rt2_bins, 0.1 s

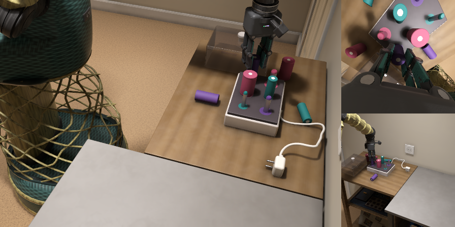R 755 -169 124, 0 0 -100, -92 -39 0, 29. Camera 685 -1052 700, -13 72 -68, 98 20 2

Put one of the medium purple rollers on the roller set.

0 128 128 124 128 128 128 202
